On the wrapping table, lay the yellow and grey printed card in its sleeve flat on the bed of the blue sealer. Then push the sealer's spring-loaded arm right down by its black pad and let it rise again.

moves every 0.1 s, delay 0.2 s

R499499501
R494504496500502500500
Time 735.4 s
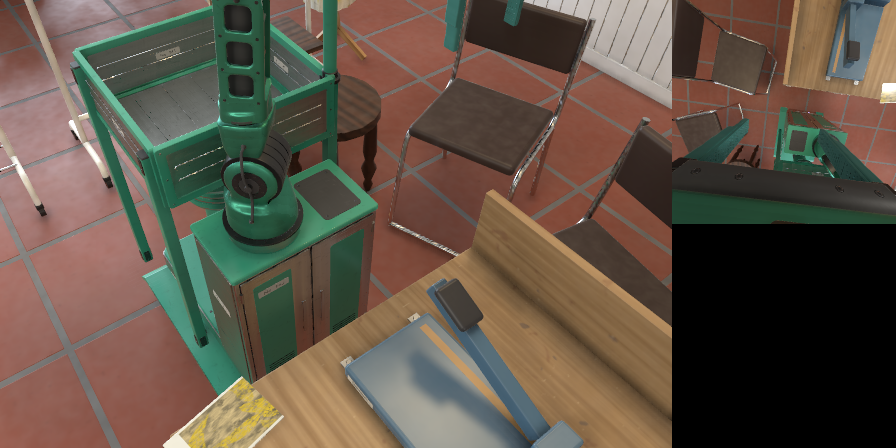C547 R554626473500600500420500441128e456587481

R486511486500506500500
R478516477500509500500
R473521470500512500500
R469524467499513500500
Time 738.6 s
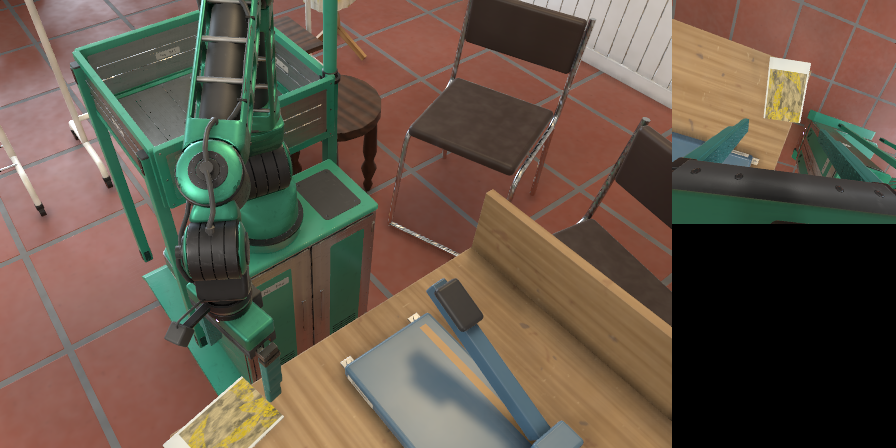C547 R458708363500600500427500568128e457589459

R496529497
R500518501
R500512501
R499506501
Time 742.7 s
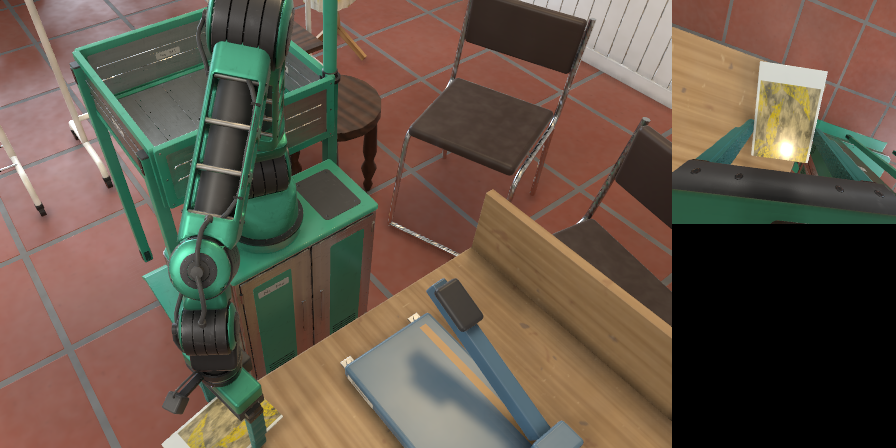C547 R454738358500600500427500568109e464597435

R499486501
R500478501
R500473500
R499474500
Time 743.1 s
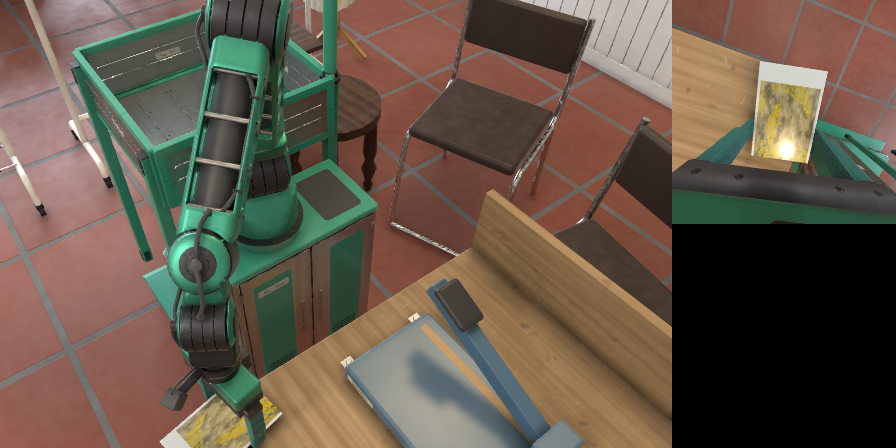C547 R454733358500600500427500568109e463595438

R499479501
R499488501
hold
R499499501
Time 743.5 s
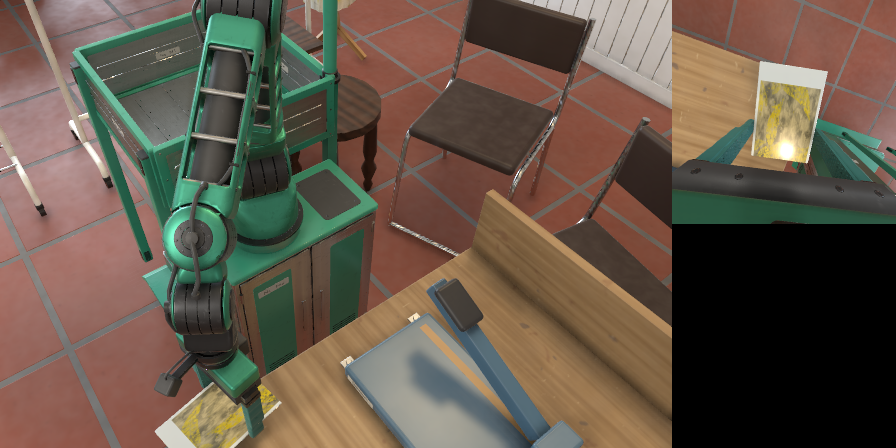C547 R454725358500600500426500568109e462593443

hold
R500499501500499500500
R507499501500491500500
R515499502500481500500
R521499503500474500500
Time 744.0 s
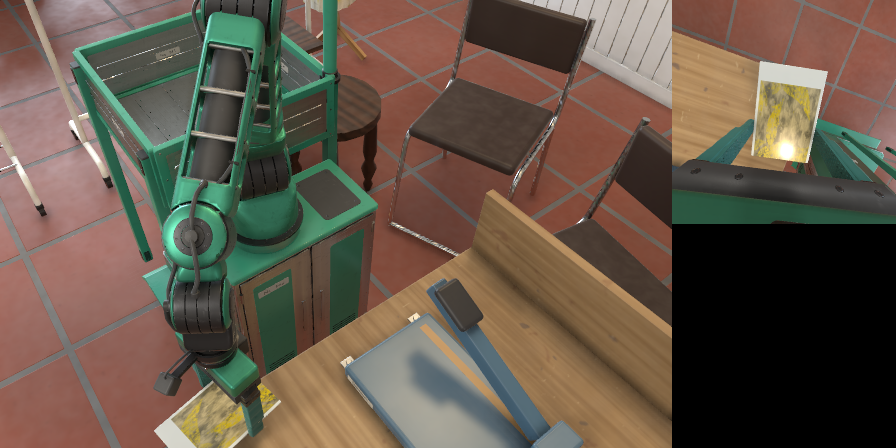C547 R454725358500600500425500566109e462593443

R526499503500469500500
R528498502500467500500
R527498502500467500500
R528499503500467499500
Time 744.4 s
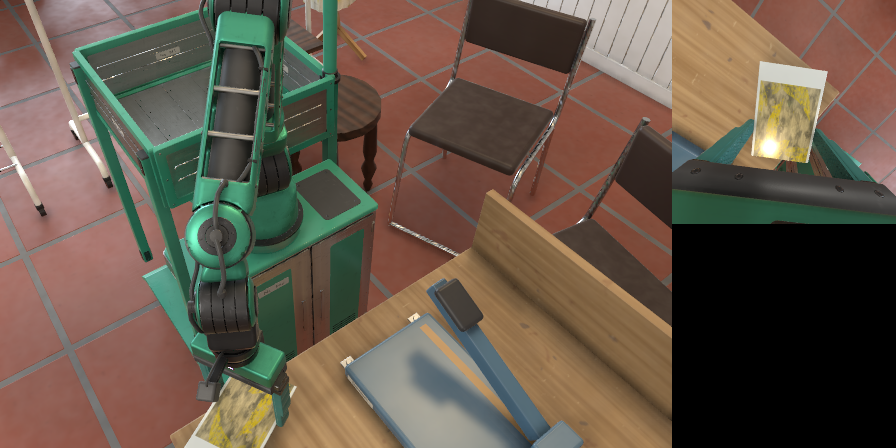C547 R463725358500600500406500535109e464593444

R528499503500467499500
R527498503499467500500
R527499503499467500500
R528499503500467500500
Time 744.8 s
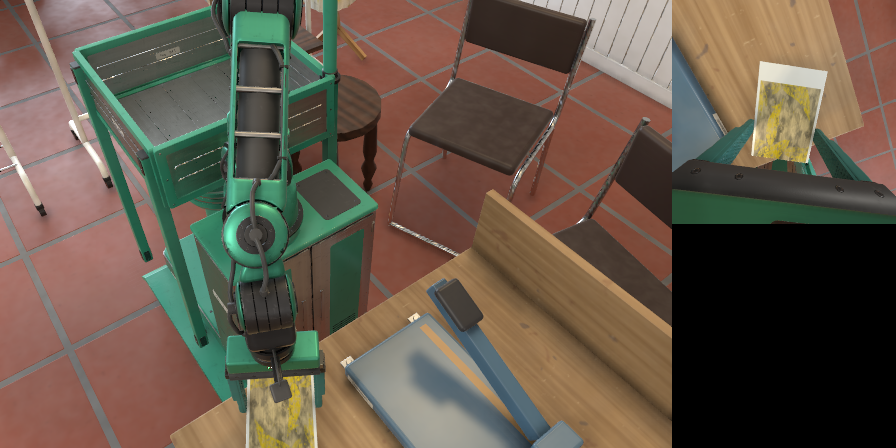C547 R475725359500600500401500485109e467593445

R528499502500467500500
R527498502500467500500
R528498503500466499500
R528499503500466499500
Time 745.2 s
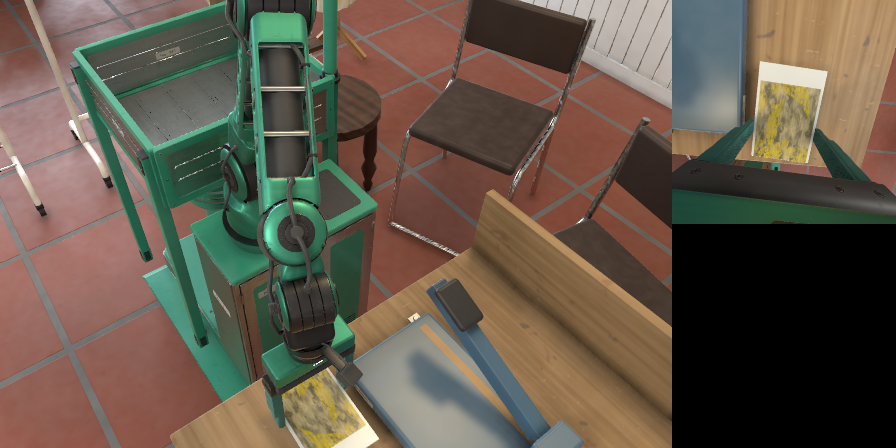C547 R489725360500600500425500434109e472594446

R527498502499467500500
R527498502499468500500
R527499503500468500500
R527500503500467500500
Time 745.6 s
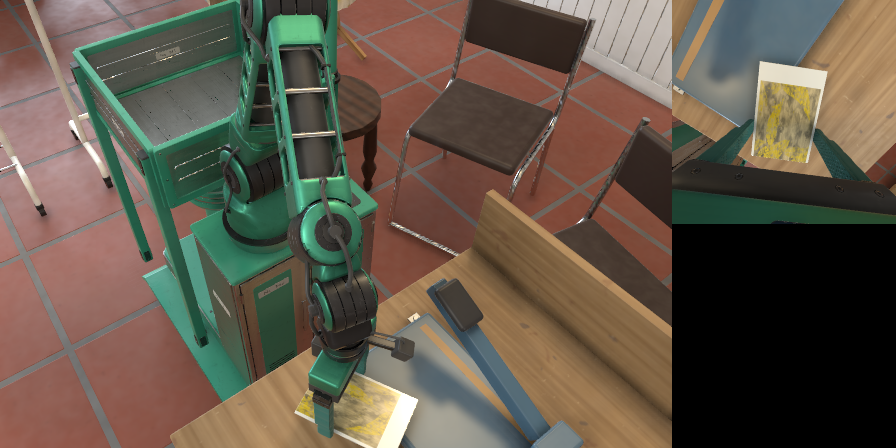C547 R502724361500600500468500405109e477595445

R528499503500466500500
R526499504500468499500
R527500505500468499500
R528502508499469500500
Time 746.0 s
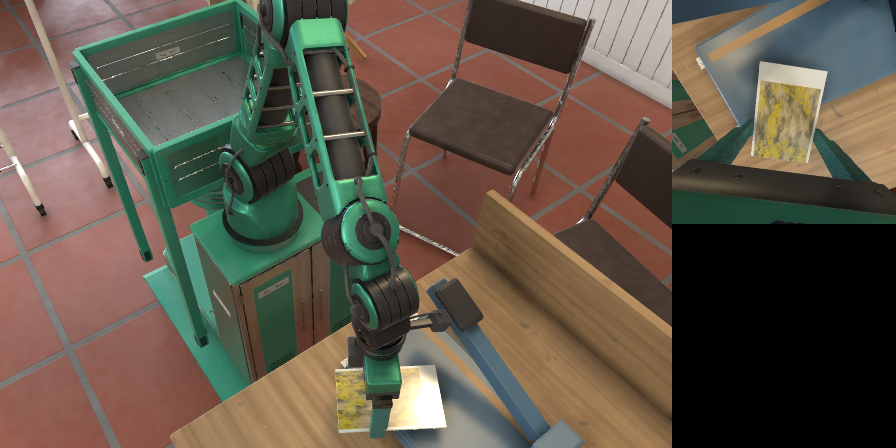C547 R514724361500600500518500402109e483597445

R529505511499474500500
R525506513500485500500
R519508513
R511508509
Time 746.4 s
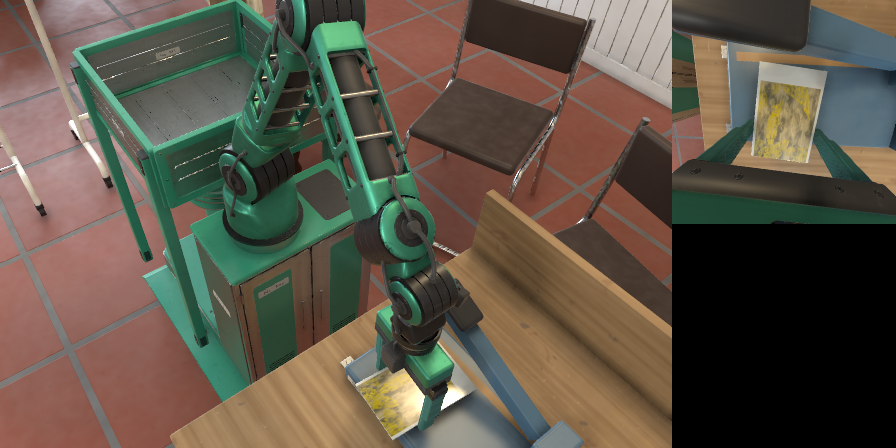C547 R527726365500600500557500418109e488598445

R503507503500500499500
R499505501
R498503501
R499501501
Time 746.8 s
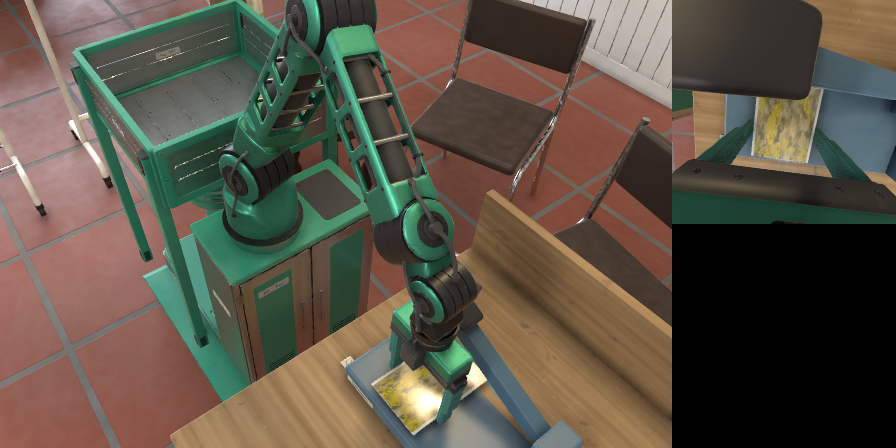C547 R531730368500600500559500419109e490599445

hold
hold
R500499501500500500519
hold
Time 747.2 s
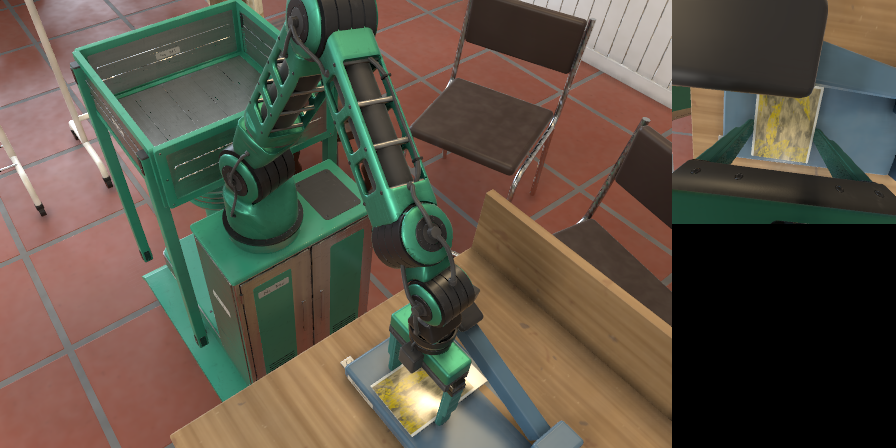C547 R530731368500600500559500419109e490599444

hold
hold
hold
hold
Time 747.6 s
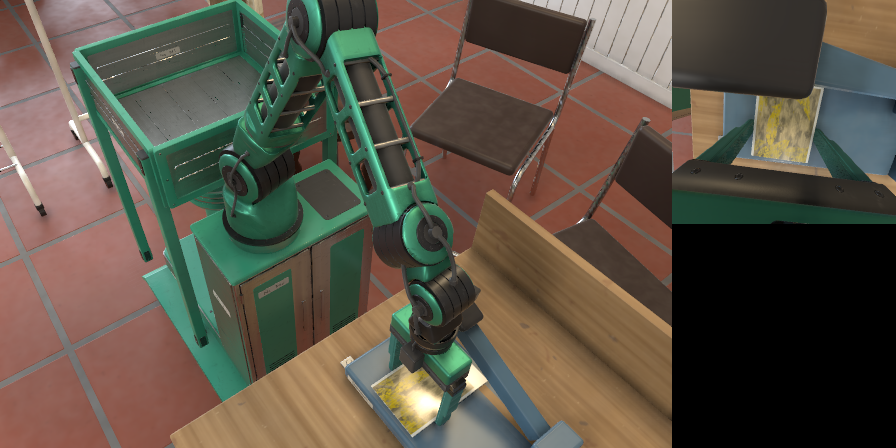C547 R531731368500600500559500419109e490599445

hold
hold
R499477501500500500460
R499456501500500500460
R500447502499500500460
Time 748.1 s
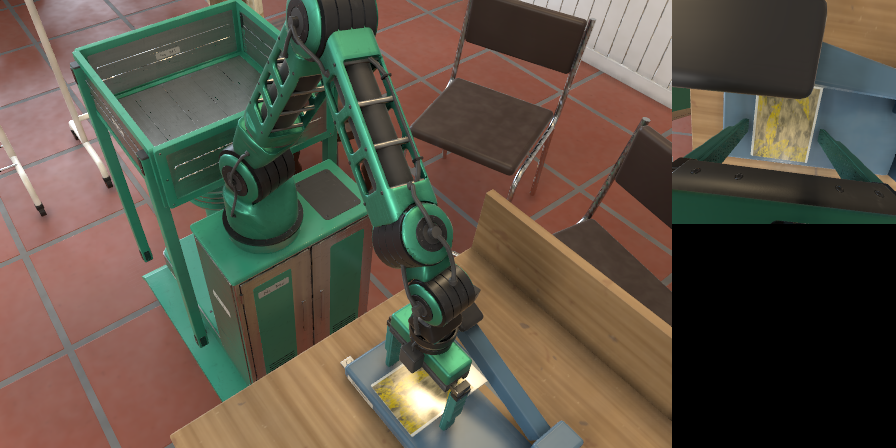C547 R531730368500600501559500419128e490599445

R502450504500500500460
R503450505500500500460
R504451506500500500460
R507452509500500500460
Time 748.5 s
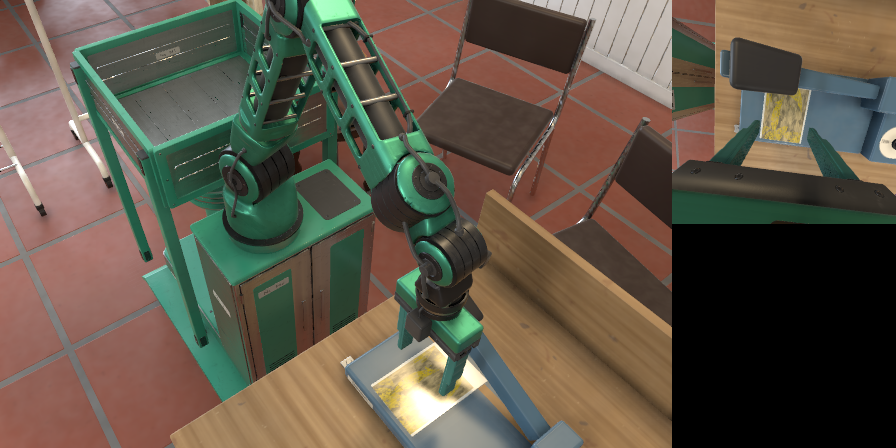C547 R531708368500600500559500419088e482594452

R510456512
R519467521500500501460
R526481529500500500460
R528499531500500500478
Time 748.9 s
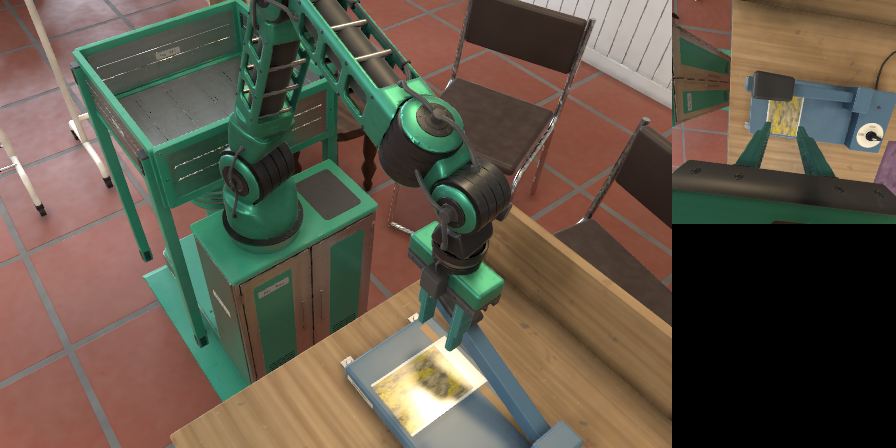C547 R537687374500600499559499419022e476591458

R523512527
R512518520
R498519514
R492523512
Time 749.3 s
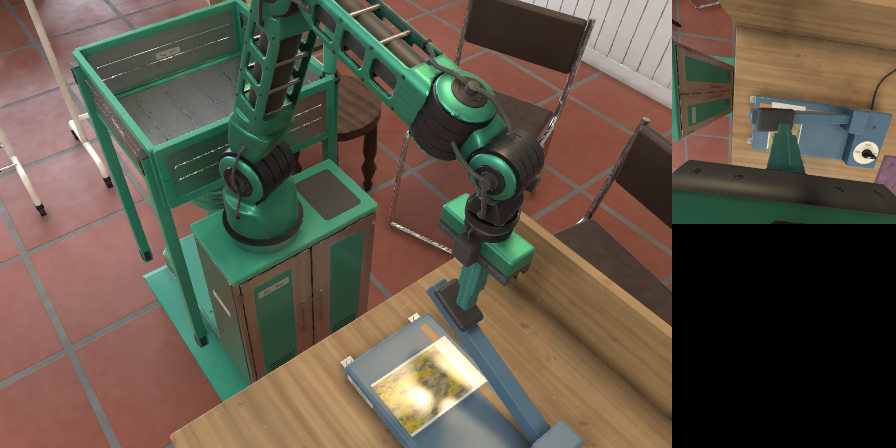C547 R547689385500600499559500419000e477591461

R492527512
R492530511
R493530510
R494529508
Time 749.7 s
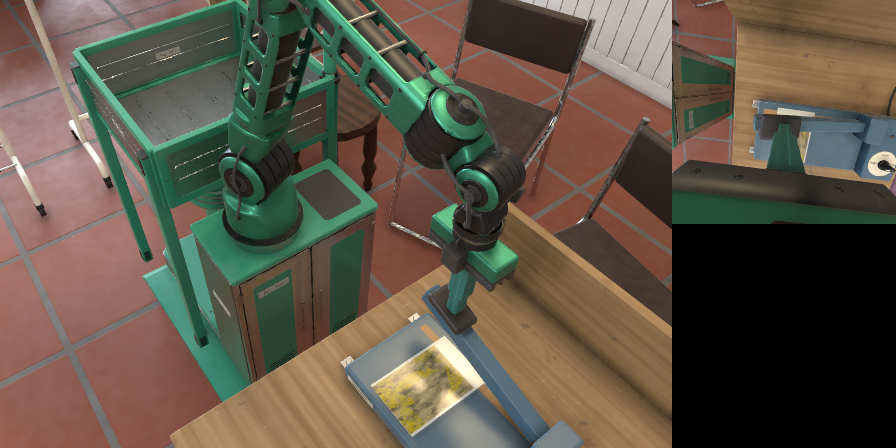C547 R544700389500600499559499419000e477591463

R495525507
R496519505
R497515504
R498512502
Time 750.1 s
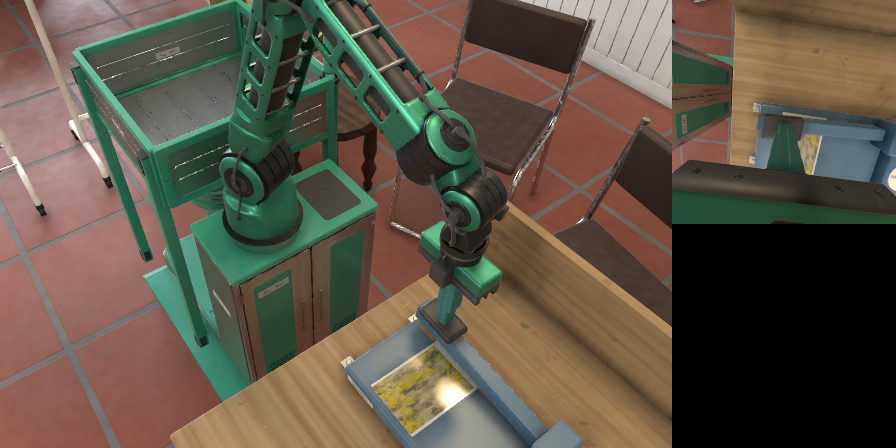C547 R542713392500600499559499419000e478591462

R499509502
R499505502
hold
hold
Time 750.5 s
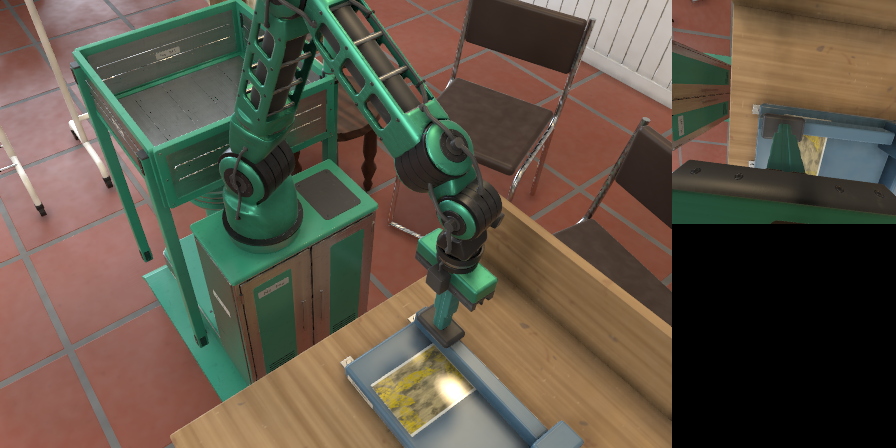C547 R541717393500600499559499419000e480592461

R499497501
R500489500
R502476498
R503469496
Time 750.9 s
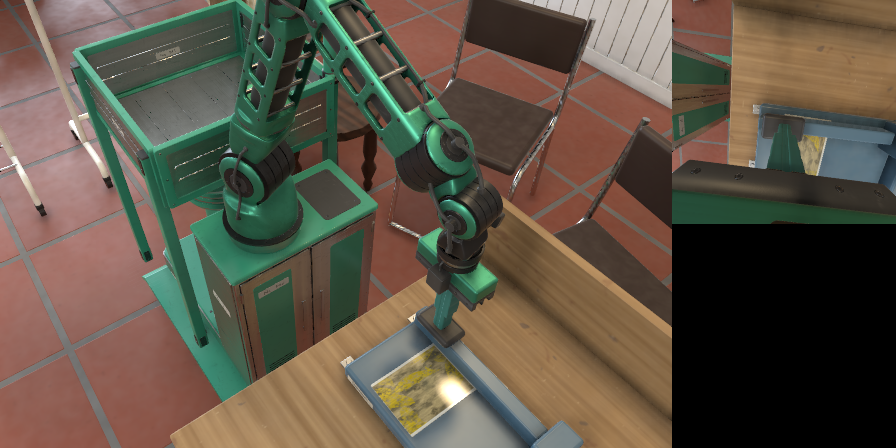C547 R542715392500600500559499419000e479591461

R505466493
R506465491
R507466490
R508466490
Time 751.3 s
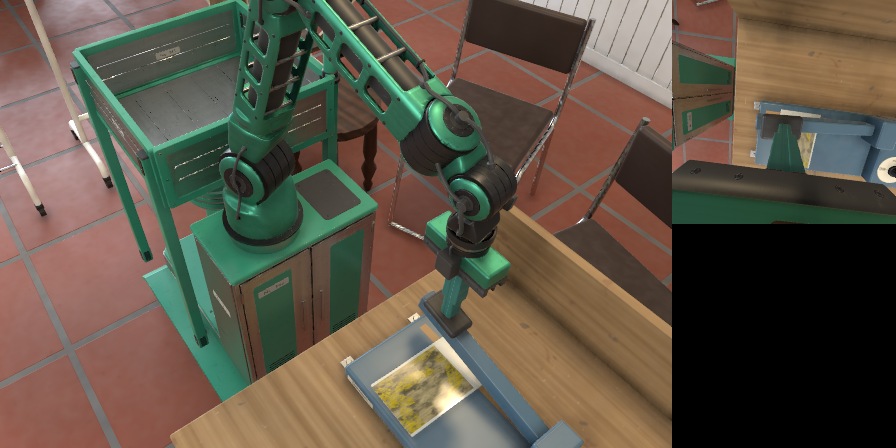C547 R544701389500600500559500419000e477591463

R506466494
R501469499
R499479501
R499492501
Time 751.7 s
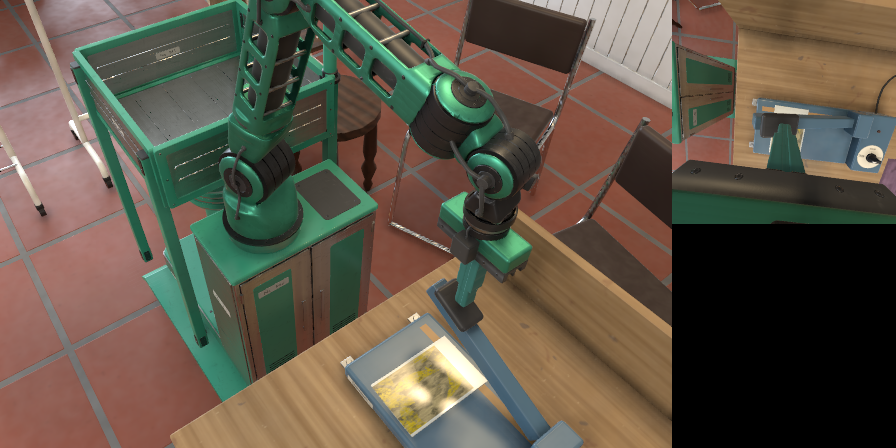C547 R546689386500600500559500419000e477591462

hold
hold
R498484503500500500540
R495469505500500500540
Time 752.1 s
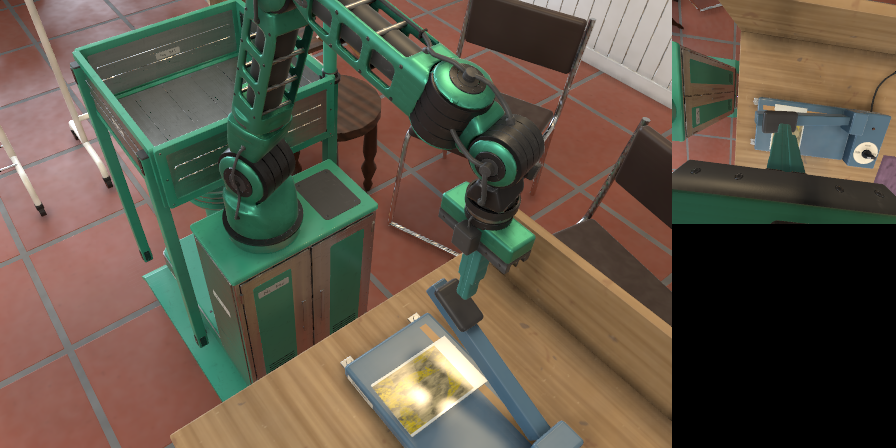C547 R546685386500600500559500419000e475590463

R490462511500500500540
R486462515500500500540
R485469516500500500540
R487479513500500500540
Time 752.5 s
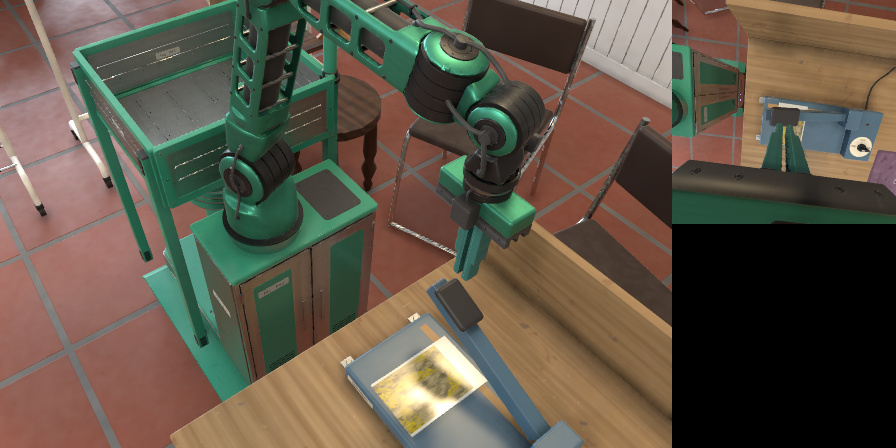C547 R543673389500600500559500419022e471589465

R492490509500500501540
R496496505500500501540
R499500502500500500540
R499499501500500500514
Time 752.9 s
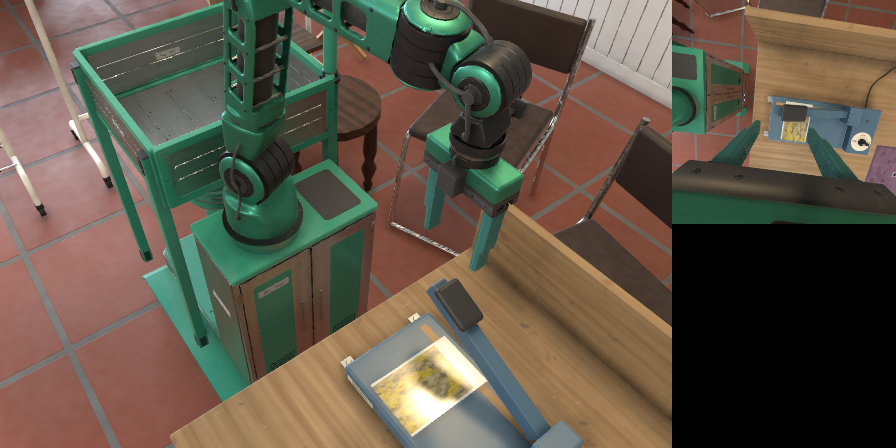C547 R539665393500600500558500419101e465588470

hold
hold
hold
hold
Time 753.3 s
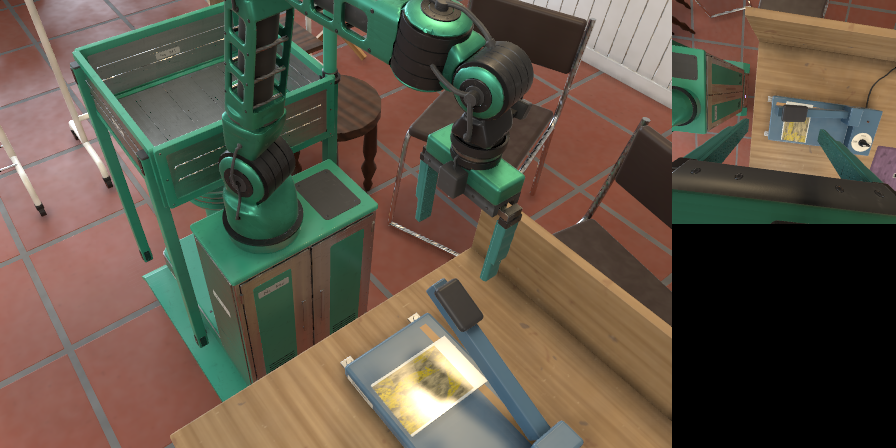C547 R539665393500600500559500419128e465588469

hold
hold
hold
hold
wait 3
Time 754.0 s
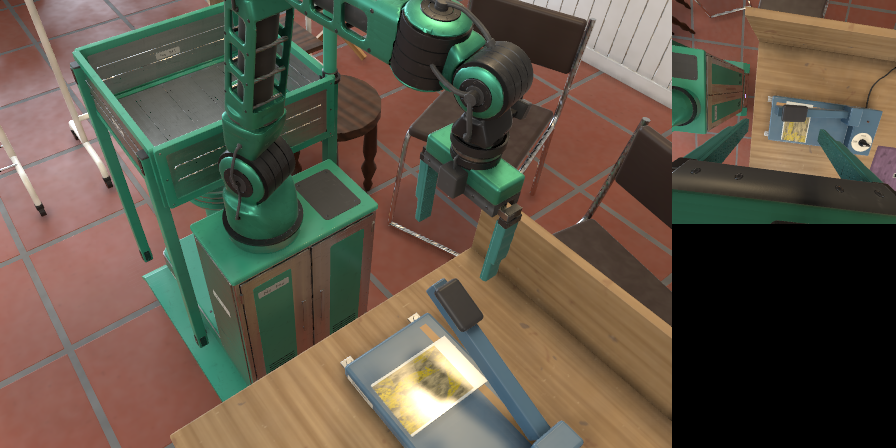C547 R539665393500600500558500419128e465588469

hold
hold
hold
hold
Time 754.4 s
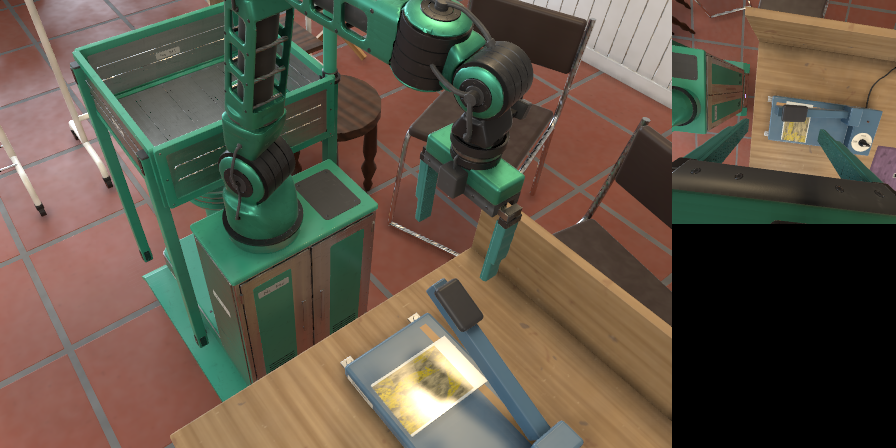C547 R539665393500600500558500419128e465588469

done
